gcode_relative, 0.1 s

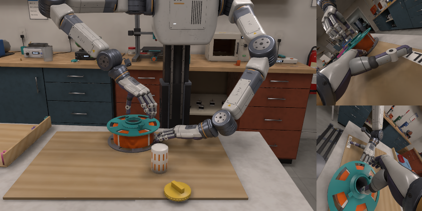R 384 -222 926, 3 4 -100, 47 88 4, 87, tips 15 -4 124, 21 98 126, 4 98 126, -13 98 122, -28 98 106. L 425 -99 788, -15 -38 -91, 35 84 -41, 94, tips 120 -12 55, 22 -118 118, 4 -124 121, -13 -120 116, -34 -118 92. Base. Camera 1322 -275 1280, -94 12 -33, 12 99 1

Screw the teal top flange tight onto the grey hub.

T1 G91 G1 X-4.5 Y-4.5 Z-0.8 A-0.6 B0.2 C0.0 S86.5
T2 G91 G1 X0.0 Y0.0 Z0.0 A0.0 B0.0 C0.0 S78.4
